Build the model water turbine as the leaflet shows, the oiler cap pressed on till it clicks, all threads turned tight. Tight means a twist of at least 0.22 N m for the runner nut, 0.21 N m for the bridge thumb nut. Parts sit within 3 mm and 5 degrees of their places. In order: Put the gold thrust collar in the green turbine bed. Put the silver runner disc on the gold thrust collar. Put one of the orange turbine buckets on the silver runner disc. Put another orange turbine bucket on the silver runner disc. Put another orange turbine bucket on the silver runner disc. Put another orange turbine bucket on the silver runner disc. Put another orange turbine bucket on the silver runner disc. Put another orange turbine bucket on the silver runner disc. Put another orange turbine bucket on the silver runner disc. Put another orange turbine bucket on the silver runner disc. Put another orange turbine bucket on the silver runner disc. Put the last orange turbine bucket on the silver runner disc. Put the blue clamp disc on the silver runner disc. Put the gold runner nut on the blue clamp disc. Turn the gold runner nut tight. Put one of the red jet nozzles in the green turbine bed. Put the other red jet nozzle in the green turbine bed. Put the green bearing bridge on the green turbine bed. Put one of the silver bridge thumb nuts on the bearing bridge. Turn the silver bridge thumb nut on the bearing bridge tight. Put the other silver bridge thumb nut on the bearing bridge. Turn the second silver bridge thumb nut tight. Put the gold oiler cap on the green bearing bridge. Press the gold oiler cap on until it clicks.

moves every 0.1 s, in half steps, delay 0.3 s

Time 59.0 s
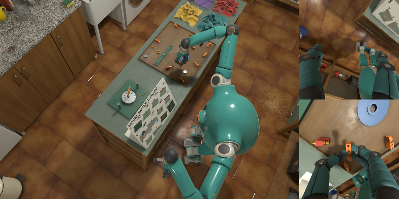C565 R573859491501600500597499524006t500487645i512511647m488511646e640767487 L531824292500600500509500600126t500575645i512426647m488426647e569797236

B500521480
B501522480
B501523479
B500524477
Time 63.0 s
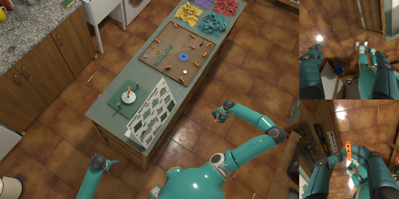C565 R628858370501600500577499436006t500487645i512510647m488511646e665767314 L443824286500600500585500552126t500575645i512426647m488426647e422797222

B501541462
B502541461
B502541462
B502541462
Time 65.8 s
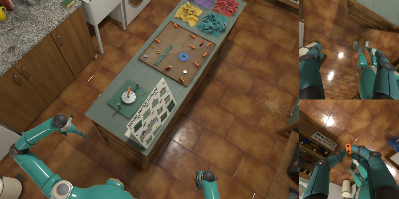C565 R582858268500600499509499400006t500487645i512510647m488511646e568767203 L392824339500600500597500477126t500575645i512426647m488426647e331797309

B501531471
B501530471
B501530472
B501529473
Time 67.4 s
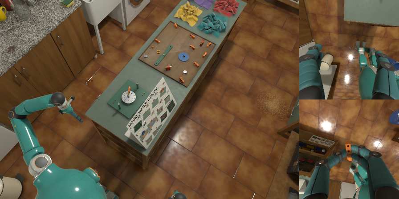C565 R543859242500600499478499402006t500487645i512510647m488511646e510767184 L385824369500600500585500447126t500575645i512426647m488426647e318797360

B500518483
B500517484
B500516485
B500515486
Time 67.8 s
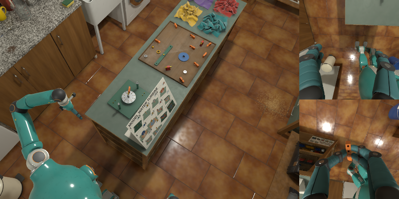C565 R536859239500600499472499404006t500487645i512510647m488511646e499767183 L385824375500600499582500443126t500575645i512426647m488426647e317797369

B500514487
B501514488
B501513489
B500511489
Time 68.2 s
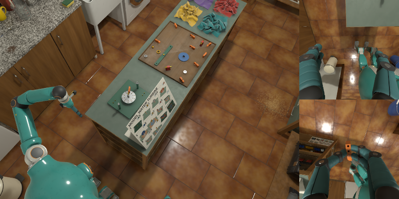C565 R530859237500600499468499405006t500487645i512510647m488511646e491767182 L385824379500600500579500439126t500575645i512426647m488426647e317797376

B500510490
B500509491
B500508493
B500507494
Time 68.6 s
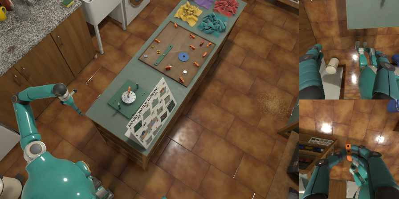C565 R525859235500600499465499406006t500487645i512510647m488511646e484767182 L385824382500600500577500437126t500575645i512426647m488426647e317797382

B500506494
B500505495
B500504496
B500503497
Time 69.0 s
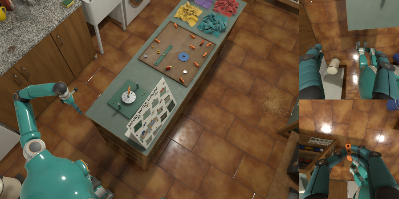C565 R522858234500600499463499407006t500487645i512510647m488511646e480767182 L385824384500600500576500435126t500575645i512426647m488426647e317797385

B500502498
hold
hold
hold
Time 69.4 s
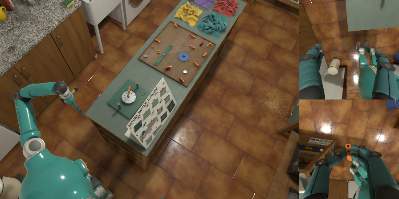C565 R521858234500600499462499407006t500487645i512510647m488511646e479767182 L385824385500600500575500434126t500575645i512426647m488426647e318797386

B500501499
B499502498
B499504496
B499507494
B498509492
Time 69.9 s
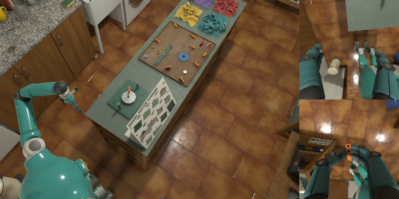C565 R521859234500600499462499407006t500487645i512510647m488511646e478767182 L385824385500600500575500434126t500575645i512426647m488426647e318797387

B497511490
B497512489
B497514487
B497516485
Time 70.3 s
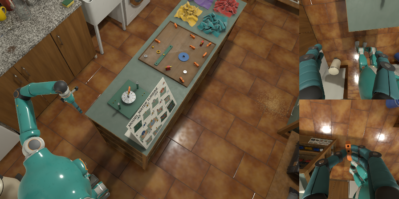C565 R517859233500600499460499408006t500487645i512510647m488511646e473767181 L385824387500600500574500433126t500575645i512426647m488426647e317797390

Rt500516493i500488495 B496518483
B495520481
B495522480
B495524479
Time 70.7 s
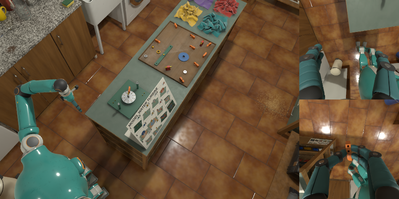C565 R510859230500600499456499410006t500487645i512510647m488511646e463767181 L385824389500600500571500430126t500575645i512426647m488426647e317797396

B495525477
B495527475
B494528474
B493530472
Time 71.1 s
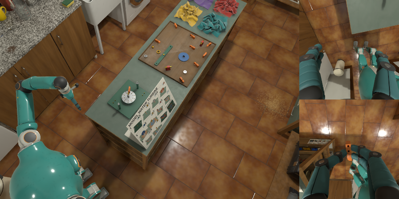C565 R499859227500600499451499413006t500487645i512511647m488511646e448767181 L384824394500600500566500425126t500575645i512426647m488426647e317797405

B493531471
B494532470
B493533470
B493535468
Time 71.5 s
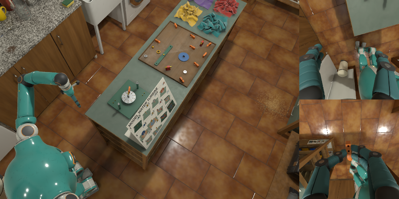C565 R484859223500600499444499417006t500487645i512511647m488511646e430767182 L384824400500600500560500420126t500575645i512426647m488426647e318797417

B493536467
B493537466
B492537466
B492538465
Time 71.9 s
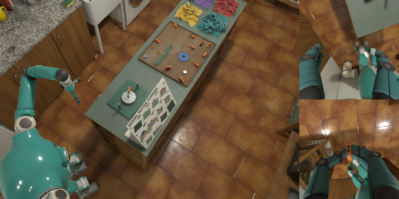C565 R467859221500600499436499423006t500487645i512511647m488511646e409767186 L384824406500600500552500415126t500575645i512426647m488426647e320797430

B492538464
B492539464
B492540463
B492540463
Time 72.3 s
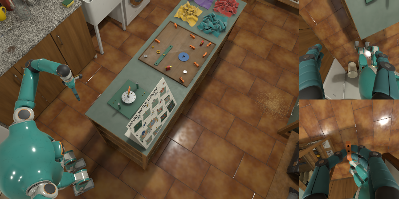C565 R448859221500600499428499430006t500487645i512511647m488511646e386767192 L385824414500600500543500409126t500575645i512426647m488426647e324797444

B492540463
B492541463
B492541463
B492540463
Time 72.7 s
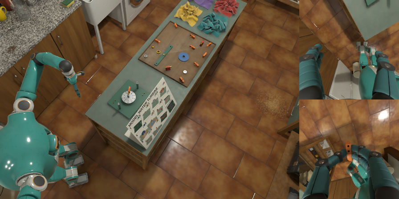C565 R428858223500600499421499439006t500487645i512511647m488511646e363767201 L387824422500600500532500405126t500575645i512426647m488426647e330797459

B492540463
B492540463
B492539464
B492539464
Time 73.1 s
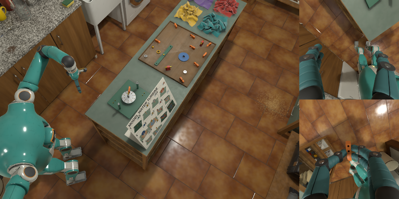C565 R405859228500600500414499450006t500487645i512511647m488511646e340767213 L390824430500600500520500402126t500575645i512426647m488426647e338797473

B492538464
B492537465
B493537466
B493536468
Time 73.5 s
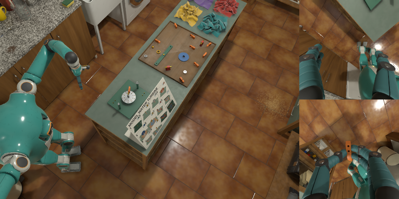C565 R389858234500600500409499458006t500487645i512511647m488511646e320767226 L393824436500600500510500400126t500575645i512426647m488426647e346797485

B493534469
B493533469
B493533469
B493531471
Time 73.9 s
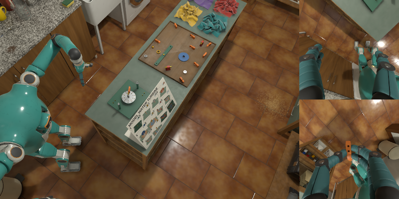C565 R372858241499600500405499468006t500487645i512511647m488511646e303767241 L398824443500600500500500400126t500575645i512426647m488426647e356797496

B494530473
B494529474
B494527475
B494525476
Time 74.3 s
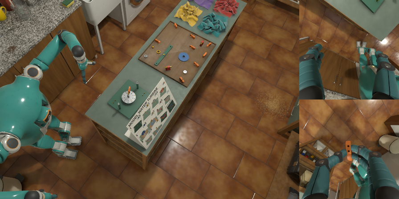C565 R357858249499600500403499477006t500487645i512511647m488511646e289767255 L401824448500600500490500400126t500575645i512426647m488426647e365797504

B495523478
B496522480
B496520481
B496519483
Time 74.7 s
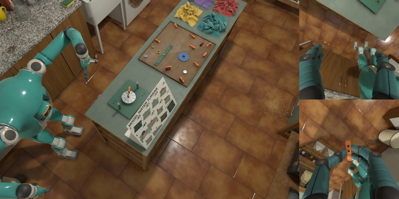C565 R346858257499600500401499484006t500487645i512511647m488511646e279767268 L405824451500600500483500401126t500575645i512426647m488426647e372797510

B496517485
B496515487
B497512488
B498510490
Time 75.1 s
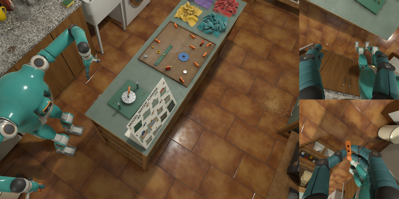C565 R339859263499600500401499490006t500487645i512511647m488511646e272767277 L408824454500600500477500403126t500575645i512426647m488426647e378797515

B498509492
B498507494
B499505495
hold
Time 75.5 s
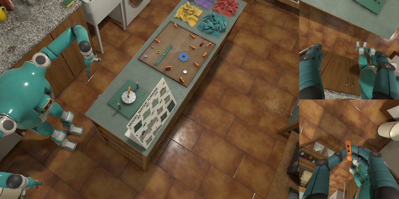C565 R334859267499600500400499493006t500487645i512511647m488511646e269767283 L410824455500600500474500403126t500575645i512426647m488426647e382797517

hold
B500502499
B500504498
B500507497
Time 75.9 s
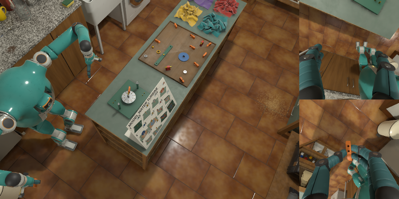C565 R333858269499600500400499494006t500487645i512511647m488511646e268767284 L411824456500600500473500404126t500575645i512426647m488426647e383797518

B500509495
B501511494
B501513493
B501515492
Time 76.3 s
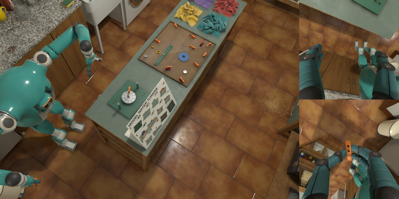C565 R332859270499600500400499495006t500487645i512511647m488511646e267767287 L412824457500600500472500404126t500575645i512426647m488426647e385797519

B501517491
B501520490
B501522489
B501523488
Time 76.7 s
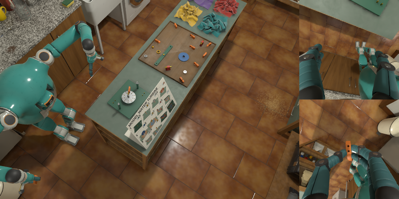C565 R331859275499600500400499497006t500487645i512511647m488511646e267767294 L415824460500600500470500405126t500575645i512426647m488426647e390797523

B502525487
B502527486
B502528485
B502530484
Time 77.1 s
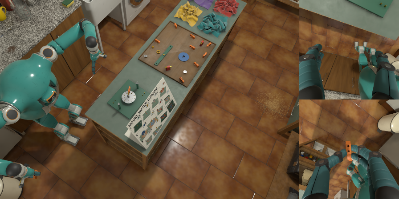C565 R330859283499600500400499501006t500487645i512511647m488511646e266767305 L420824465500600500467500406126t500575645i512426647m488426647e397797529

B502532484
B502533483
B502534482
B502535481
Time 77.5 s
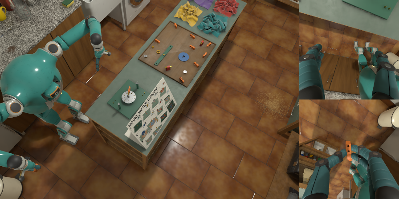C565 R328859294499600500400499506006t500487645i512511647m488511646e266767319 L427824471500600500462500407126t500575645i512426647m488426647e408797537

B503536481
B503537481
B503539480
B502539480
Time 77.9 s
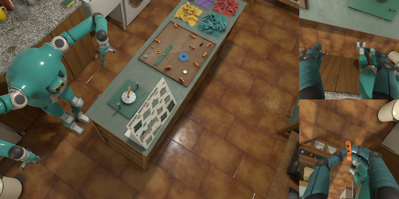C565 R327859307499600500401499511006t500487645i512511647m488511646e266767335 L436824478500600500457500410126t500575645i512426647m488426647e420797545

B502539480
B503539479
B503539479
B503540479
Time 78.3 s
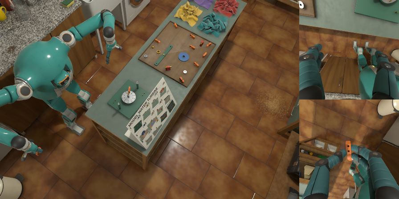C565 R327858321499600500401499517006t500487645i512511647m488511646e268767353 L446824486500600500452500412126t500575645i512426647m488426647e435797553

B503540479
B503540479
B502539480
B502539480
